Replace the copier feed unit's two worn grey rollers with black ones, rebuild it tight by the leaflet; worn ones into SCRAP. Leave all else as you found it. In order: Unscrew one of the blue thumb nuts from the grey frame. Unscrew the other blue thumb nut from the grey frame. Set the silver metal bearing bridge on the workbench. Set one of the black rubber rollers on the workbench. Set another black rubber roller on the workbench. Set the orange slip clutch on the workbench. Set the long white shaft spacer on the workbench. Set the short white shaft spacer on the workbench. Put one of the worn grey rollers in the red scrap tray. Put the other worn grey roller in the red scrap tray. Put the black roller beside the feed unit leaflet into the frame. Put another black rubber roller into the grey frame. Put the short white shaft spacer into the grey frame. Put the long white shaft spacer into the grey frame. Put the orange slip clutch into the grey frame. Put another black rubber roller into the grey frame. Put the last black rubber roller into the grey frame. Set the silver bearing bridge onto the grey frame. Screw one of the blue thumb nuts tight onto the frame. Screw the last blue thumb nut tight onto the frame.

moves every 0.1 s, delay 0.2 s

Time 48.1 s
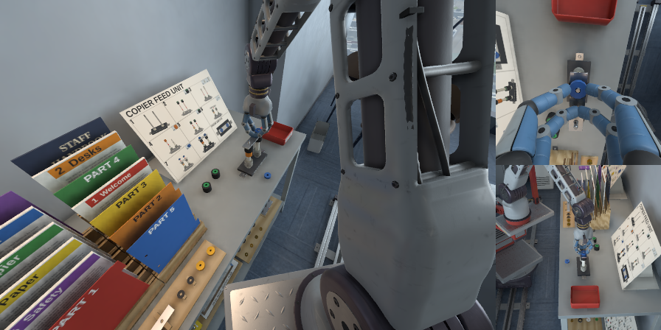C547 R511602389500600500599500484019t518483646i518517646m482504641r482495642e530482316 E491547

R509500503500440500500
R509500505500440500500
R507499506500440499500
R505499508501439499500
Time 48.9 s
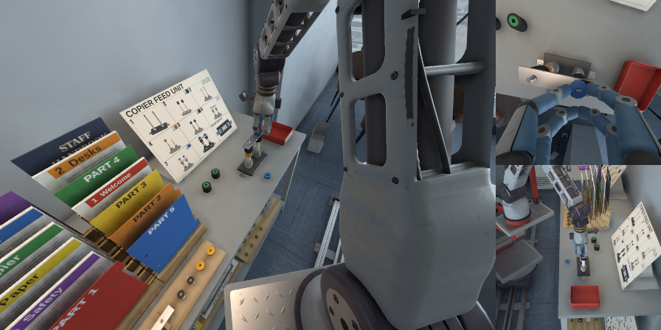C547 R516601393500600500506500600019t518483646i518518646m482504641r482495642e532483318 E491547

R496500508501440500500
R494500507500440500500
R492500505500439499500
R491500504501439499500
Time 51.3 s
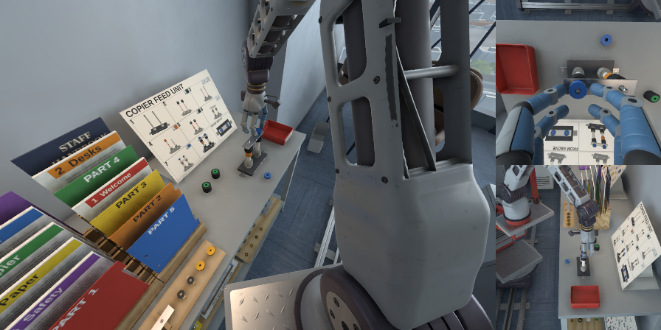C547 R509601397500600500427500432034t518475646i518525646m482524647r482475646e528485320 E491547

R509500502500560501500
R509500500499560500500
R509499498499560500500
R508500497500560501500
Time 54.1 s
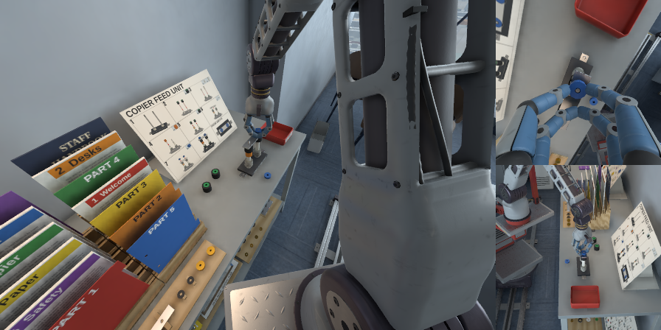C547 R512602389500600500600500509020t518482646i518518646m482504641r482494641e531482316 E491547

R507500506501440499500t500519492i500473488m500488493r500513494
R506499507500440499500t500517493i500476490m500490495r500511495
R504500508500440500500t500516494i500478491m500492496r500509496
R502500509500440500500t500515495i500479492m500493497r500507497
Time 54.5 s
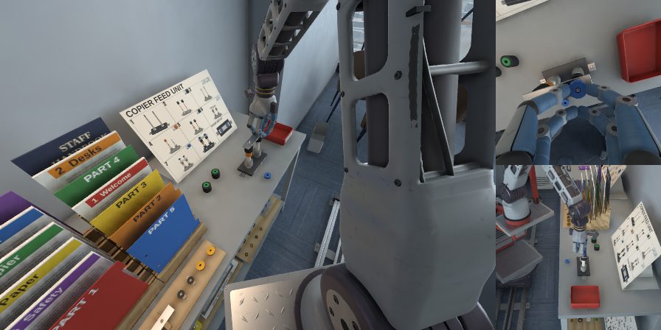C547 R515601391500600500556500583020t518482646i518518646m482504642r482493642e532482317 E491547

R500500509500440499500t500514495i500480492m500494497r500506497
R498500509501440499500t500513496i500481493m500495498r500505498
R496500508501440500500t500511496i500483494m500497499r500503499
R494500507500439500500t500510496i500485494m500498499r500502499
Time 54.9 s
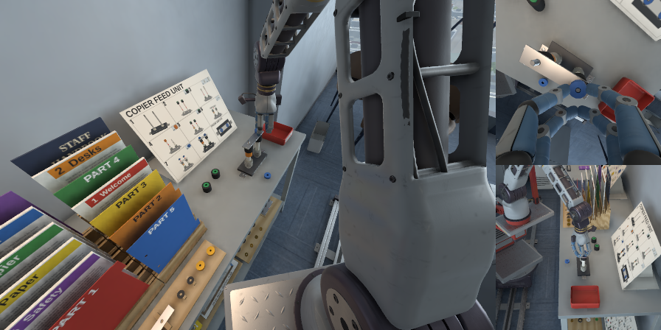C547 R516601395500600500461500592021t518482647i518518647m482505642r482493643e532484319 E491547

R493500505500439499500t500509497i500486495m500499500r500501500
R492500504500440499500t500508497i500488496m500501500r500499500
R491500502500440500500
R491500499500440500500t500507498i500488496
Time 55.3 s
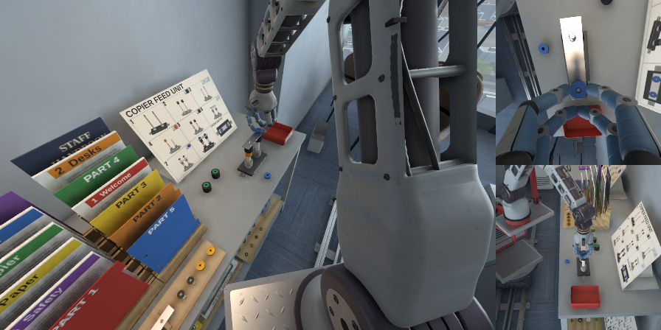C547 R513601398500600500404500528021t518482647i518519647m482506643r482492643e530486321 E491547

R491500497501440499500t500508497i500486495m500499499r500501499
R492500496501440499500t500509497i500484494m500497499r500503499
R493500494500440500500
R495500492500440500500t500506498i500490497m500499500r500501500
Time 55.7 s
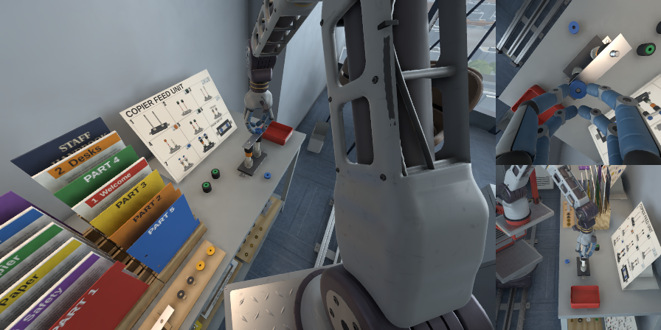C547 R510601398500600500412500453022t518482647i518519647m482506643r482491643e528486321 E491547

R496500491500440499500t500501500i500499500m500501500r500499500
R498500492500449499500t500499500i500501500
R500501496500471500500i500501500m500501500r500499500
Rt500500499i500501500m500502500r500498500
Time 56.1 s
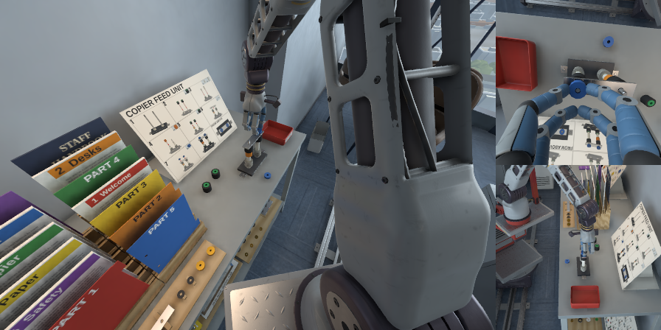C547 R507601394500600500487500401024t518480647i518519647m482506643r482491643e528484319 E491547

R500500500t500499500i500501500m500502500
Rt500496499i500504499m500505500r500495500
Rt500493500i500507500m500513502r500490502
Rt500495500i500505500m500514503r500488503
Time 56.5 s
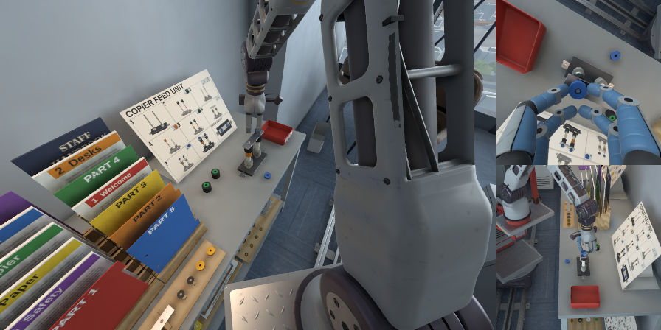C547 R507601394500600500495500400027t518479647i518521647m482508643r482489643e528484319 E491547

Rt500499500i500502500m500512503r500490503
R500500501500508500500i500499500m500507502r500494502
R501499505500529500500m500504501r500496501
R503499507500547500500
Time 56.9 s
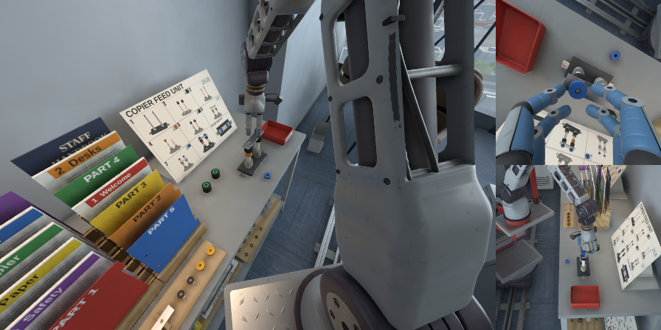C547 R507601394500600500494500400036t518474647i518526647m482522646r482478646e528484319 E491547

R504499507500555500500
R505500507500556501500
R506500506500556501500
R507500504500555501500
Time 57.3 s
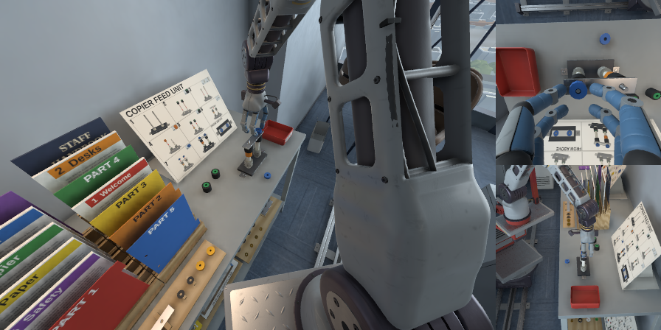C547 R509601397500600500432500426034t518475647i518525647m482524646r482475646e528485320 E491547

R508500502499555500500
R509500500499556500500
R509500499500556500500
R508500497500555501500
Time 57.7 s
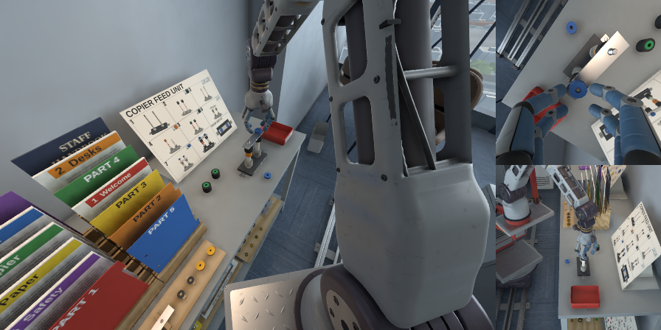C547 R512601398500600500400500509034t518475647i518525647m482524646r482475646e530486321 E491547

R507500495500555501500
R506500494500556500500
R505500493500556500500
R503500493500555501500
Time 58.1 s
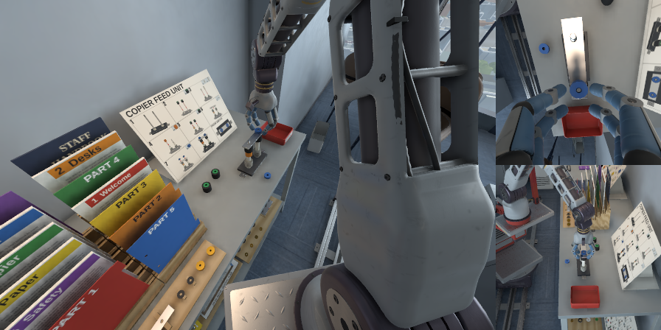C547 R515601397500600500431500573034t518475647i518525647m482524646r482475646e531484320 E491547

R501499492500555501500
R500500491499556501500
R499500492499556500500
R497500493500556500500
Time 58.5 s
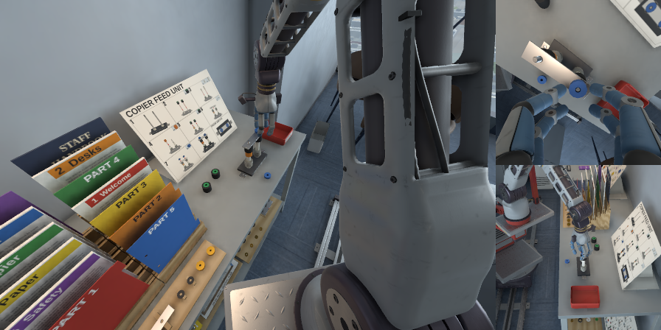C547 R516601393500600500506500600034t518475647i518525647m482524646r482475646e532482317 E491547

R495501493500555500500
R493501494500555501500
R492501496500556501500
R493501497500553501500t500503500i500497500m500498500r500503500
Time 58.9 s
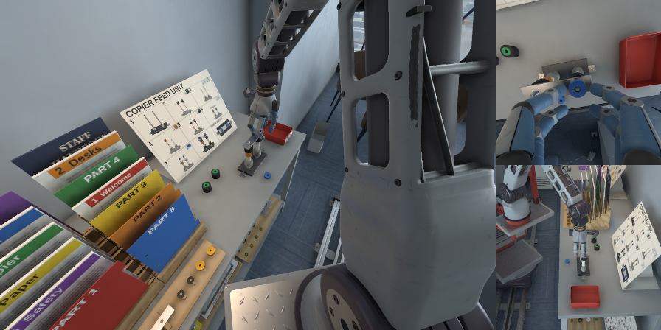C547 R514601390500600500583500555034t518475647i518525647m482524646r482475646e531481316 E491547

R494501498499545500500t500505500i500495500m500496500r500505500
R495500499499534500500t500505500i500495500
R496500500500520500500t500505500i500495500m500496500r500505500
R498500500500510500500t500499500i500495500m500496500r500505500
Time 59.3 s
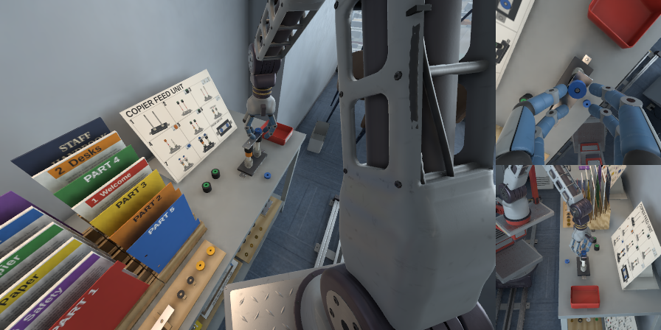C547 R511601389500600500600500492027t518479647i518521647m482521646r482479646e530482316 E491547

Rt500499500m500496500
Rt500505498i500494497m500495498r500505498
Rt500520492i500475488m500478490r500523489
Rt500531485i500461476m500464478r500536477
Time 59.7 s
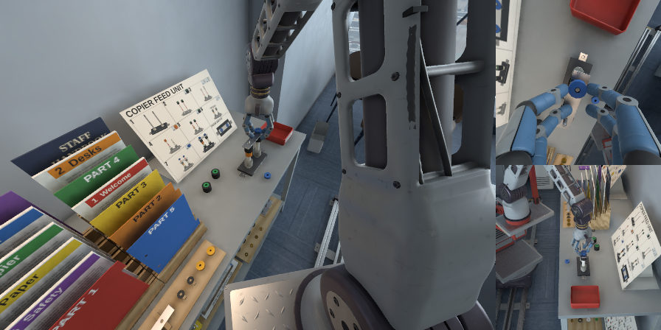C547 R511601389500600500599500483025t518478647i518519647m482518646r482483646e530482316 E491547

R502500501501491500500t500531484i500458474m500466478r500534478
R505499501501468500500t500529485i500460476m500475485r500524485
R508499501500449500500t500527487i500463480m500478488r500521488
R509499503500441499500t500525488i500465481m500480489r500520489
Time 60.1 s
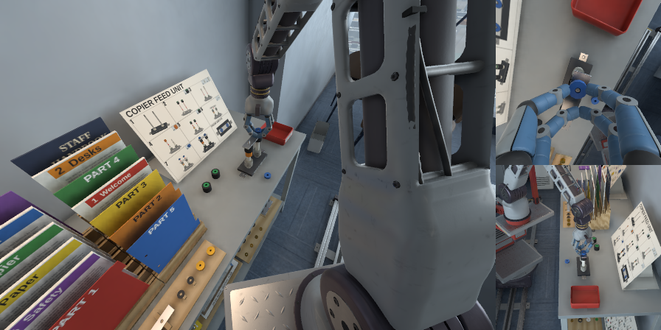C547 R511602389500600500600500494019t518482646i518517646m482506640r482496640e530481316 E491547

R508499505501439499500t500524489i500467483m500482490r500518490
R507499507501440500500t500523490i500468484m500483491r500517491
R505499508500440500500t500522491i500469485m500484492r500516492
R503499509500440499500t500521491i500470486m500485492r500515492
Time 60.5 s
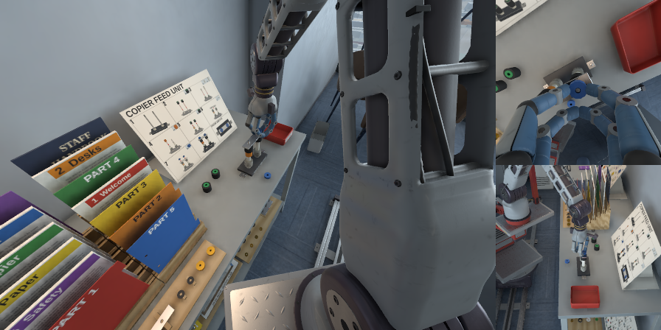C547 R515601390500600500570500572020t518482646i518518646m482506641r482495641e532482316 E491547

R502500509501440499500t500520492i500471487m500486493r500514493
R500500509501440500500t500519492i500473488m500488494r500512494
R497500509500440500500t500517493i500475489m500489495r500511495
R495500508500440499500t500516494i500476490m500491496r500509496
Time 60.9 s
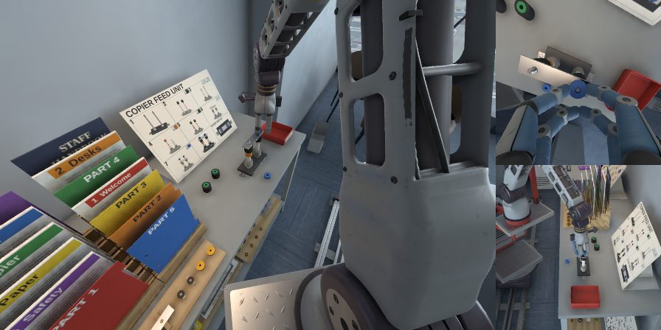C547 R516601395500600500478500598020t518482646i518518646m482506642r482495642e532483319 E491547

R494500506500439499500i500477490m500492496r500508496
R493500505500439499500t500515494i500478491
R492500503500440500500t500514495i500479492m500493497r500507497
R491500501500440500500t500513495i500480492m500494497r500506497
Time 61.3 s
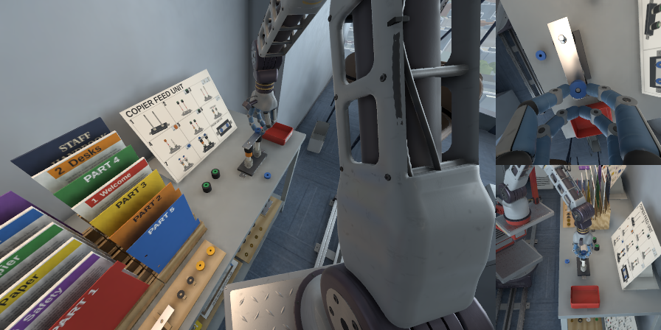C547 R514601397500600500416500554020t518482646i518518646m482506642r482495642e531485321 E491547

R491500499500440500500m500495498r500505498
R491500497501440499500t500512496i500481493m500496498r500504498
R492500495501440499500i500482493
R494500493500440499500t500511496m500496498r500503498
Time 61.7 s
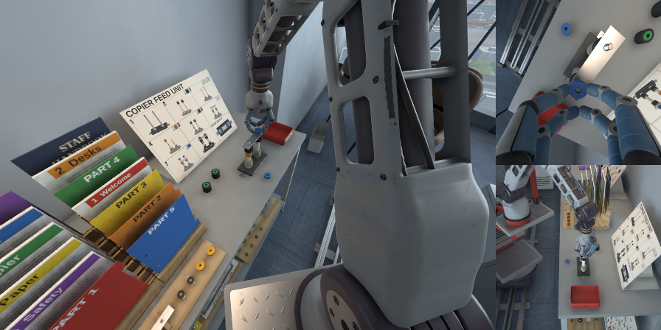C547 R510601398500600500409500459021t518482646i518519647m482507642r482495642e529486321 E491547

R495500492500440500500t500507497i500489496m500498499r500502499
R497500491500440500500t500501500i500498500m500499500r500501500
R499500492500449499500t500500499i500501500m500501500r500500501
R500500496500471499500t500500499r500499500
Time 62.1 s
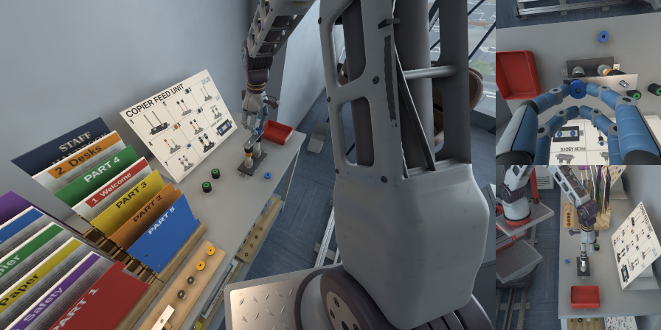C547 R507601395500600500474500403022t518481647i518519647m482507642r482494642e528485319 E491547

Rt500500499i500501500m500501500
R500500500t500499500i500501500m500501500r500499500
Rt500496500i500504499m500504500r500496500
Rt500493500i500506499m500511502r500487502
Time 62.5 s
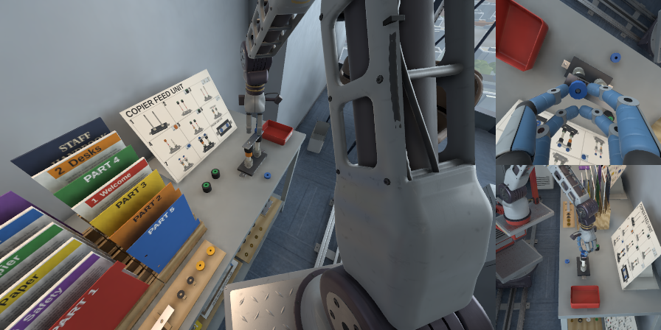C547 R507601394500600500500500400026t518479646i518521647m482508643r482493643e528484318 E491547

R500500500t500495500m500513503r500486503
Rt500498500i500502500m500512503r500487503
R500500501500509500500t500501500r500492502
R501499505500530501500m500504501
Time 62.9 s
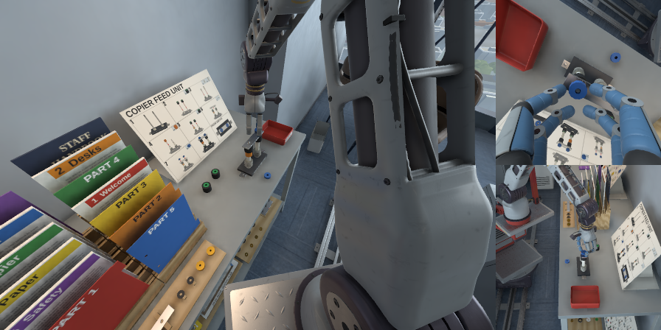C547 R507601394500600500500500400037t518474646i518526646m482520645r482480645e528484318 E491547

R502498507500549501500
R504499508500557500500
R506500507500558500500m500501500
R507501506500558501500
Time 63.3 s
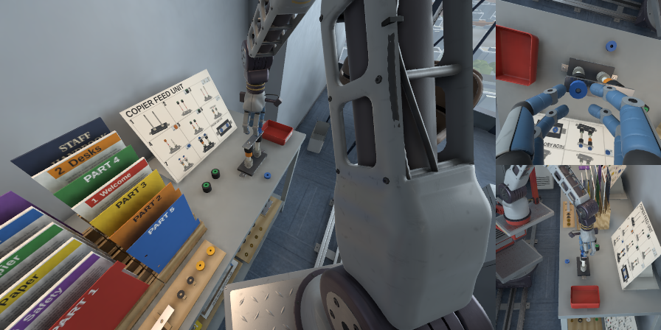C547 R508600396500600500442500418035t518475646i518526646m482524646r482476646e528485320 E491547

R507500504500558501500
R508500502499557501500
R509500500499557501500
R509500499500558500500
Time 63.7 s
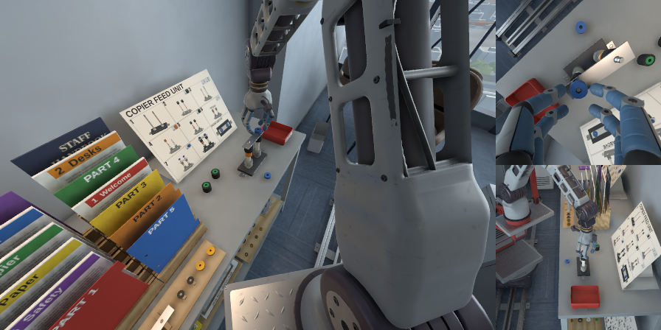C547 R511601398500600500402500480035t518475646i518526646m482524646r482476646e530485321 E491547

R508500497500558500500
R507500495500558501500
R506500494500558501500
R505500493499557500500
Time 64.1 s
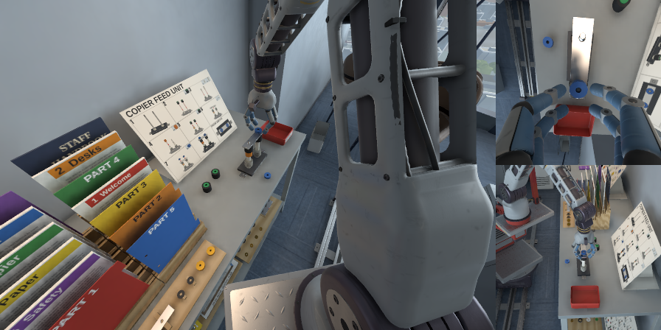C547 R515601397500600500420500560035t518475646i518526646m482525646r482476646e531484320 E491547

R503500492499557500500
R501500491500558501500
R499499491500558501500
R498500492500558500500
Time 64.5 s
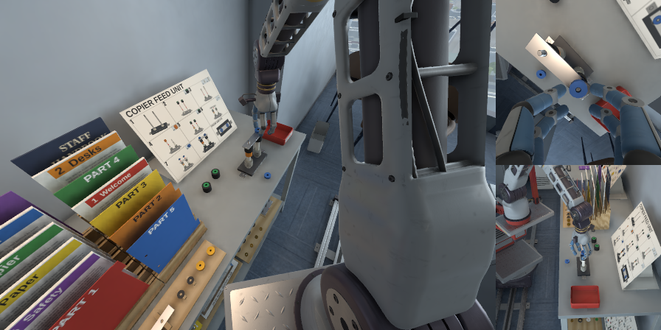C547 R516601393500600500503500600035t518475646i518526646m482525646r482476646e532483318 E491547

R496500492500558500500
R494501493500558501500
R492501495500557501500
R492501496499557501500
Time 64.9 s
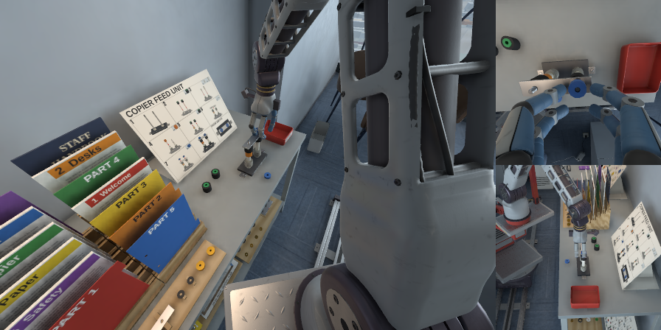C547 R515601390500600500571500571035t518475646i518526646m482525646r482476646e531481316 E491547

R492501498499554500500t500502500i500498500m500498500r500502500
R493501500500546500500t500505500i500496500m500496500r500504500
R495500500500535500500i500496500
R497499500500521501500t500505500i500496500m500496500r500504500
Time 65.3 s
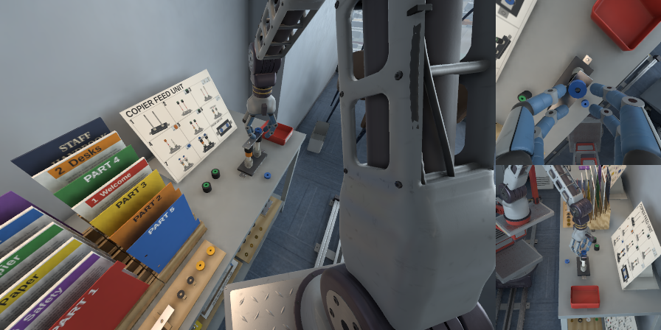C547 R512601389500600500600500498033t518476646i518525646m482524646r482477646e530482316 E491547

R498500500500510500500t500504500i500496500m500496500r500504500
Rt501500500i500499500m500499500r500500501
Rt500506498i500492498m500493498r500507498
Rt500513495i500482493m500482493r500518493
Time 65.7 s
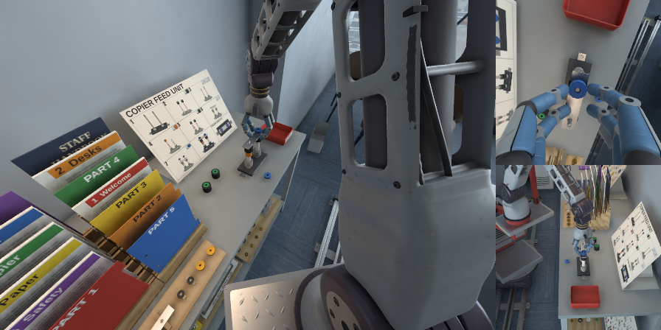C547 R510601389500600500596500471024t518480647i518520646m482519646r482481646e529482315 E491547

Rt500521491i500472487m500473487r500528486
R502500500500492500500m500479489r500521489
R505500500500470500500t500519493i500476490m500488495r500512495
R508500500500452500500t500517494i500479492m500492497r500508497
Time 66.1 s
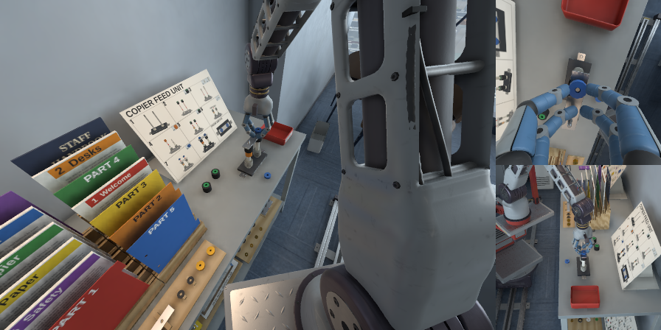C547 R510601389500600500596500472020t518482646i518518645m482506641r482495641e530482315 E491547

R509500502500445500500t500515495i500481493m500494498r500506498
R508500503500443499500t500513495i500484494m500496499r500503499
R508500505501443499500t500510497i500488496m500500501r500500501
R507500506501444500500t500507498i500491498m500503502r500497502
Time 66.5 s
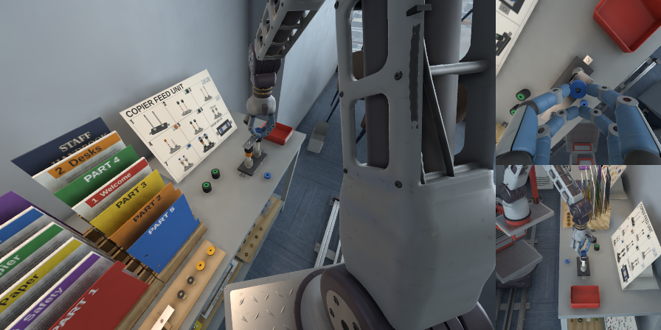C547 R513601389500600500592500539020t519482647i518518646m482506642r482494642e531481316 E491547

R505500508500444500500t500506498i500493498m500505502r500495502
R503500508500443499500t500505499i500495499m500506502r500494502
R501500509500443499500t500504499i500496499m500506502r500494502
R500500509500444499500t500503499i500497499m500505501r500495501
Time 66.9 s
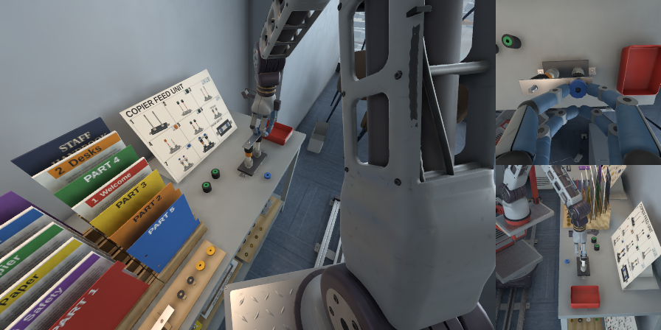C547 R516601392500600500533500594022t519481647i518519646m482509644r482491644e532482317 E491547

R498501508500444500500i500497499m500504501r500496501
R496501507500443500500t500503499i500498499
R495500507501443499500t500504499i500494498m500499500r500501500
R493500506501444499500t500506498i500489497m500494498r500506498
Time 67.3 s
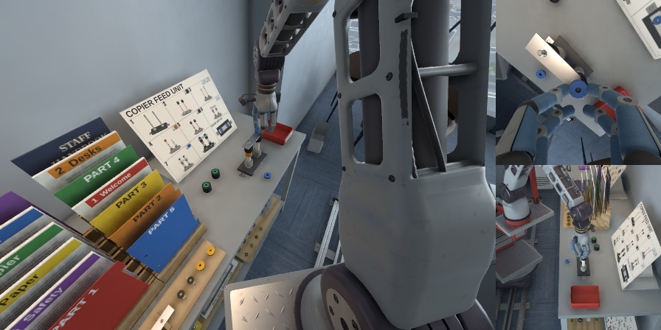C547 R516601396500600500452500588023t519482647i518520647m482515645r482485645e532484320 E491547

R492500504500444500500t500508497i500487496m500492497r500508497
R491500502500443500500i500488496m500494498r500506498
R491500500500443499500t500506498i500491497m500499500r500501500
R492500499500444499500t500505499i500493498m500503501r500497501
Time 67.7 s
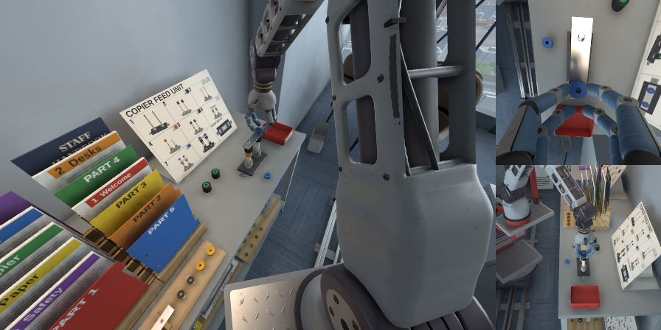C547 R513601398500600500403500524021t519482647i518519646m482510644r482490644e530486321 E491547

R492500497500444500500t500504499i500494499m500504502r500496502
R493500495500443500500i500495499m500505502r500495502
R494500493501443500500t499503499i500496499
R495500494501452500500m500503501r500497501
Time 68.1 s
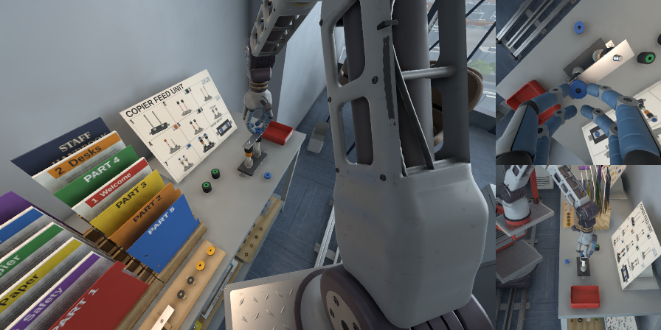C547 R509601397500600500424500435022t519482647i518520647m482512645r482488645e528486321 E491547

R498498496500474500500t500502499i500497499r500498500
R500497499500492500500m500502500r500498500
Rt500503499
Rt500505498i500494498m500498499r500502499
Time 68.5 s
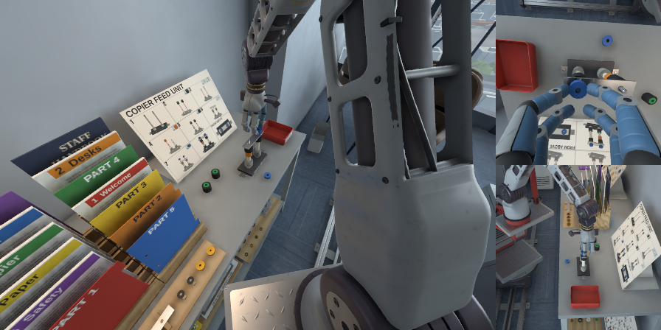C547 R508600395500600500459500409023t518481647i518519647m482515646r482485646e528484319 E491547

Rt500508498i500489497m500493498r500507498
Rt500510497i500486495m500491497r500509497
R500498500i500486495m500492497r500508497
R500493500t500508497i500489496m500498499r500502499
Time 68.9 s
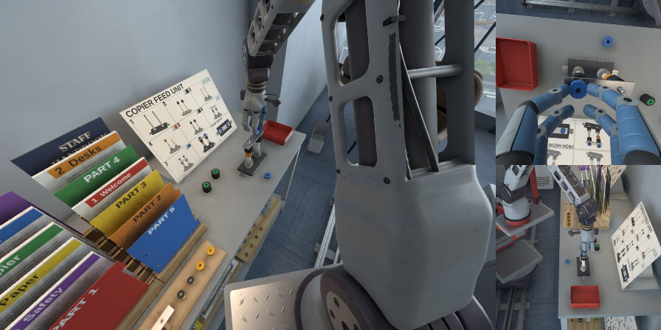C547 R508600395500600500459500409022t518482647i518519647m482511644r482490644e528484319 E491547

R503485499500506500500t500506498i500492497m500503501r500497501
R510474498500522500500t500504499i500494498m500505502r500495502
R521472495500537500500i500495498m500506502r500494502
R534486488499546500500t500503499i500495499m500505502r500495502
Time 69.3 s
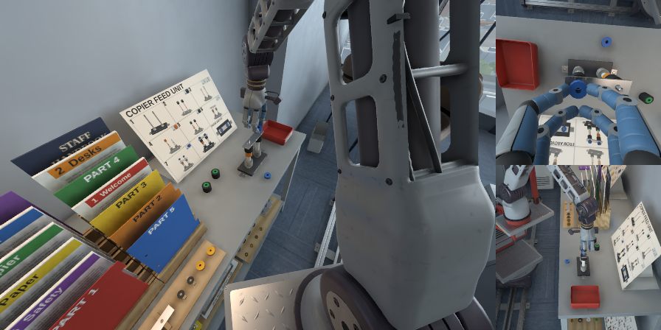C547 R509595395500600500452500412022t518482647i518519647m482509643r482491643e530482316 E491547

R541508485499550500500t500503499i500496499
R537530487499552500500m500503501r500497501
R529545490500553500500i500496499
R523553492500554500500t500502499
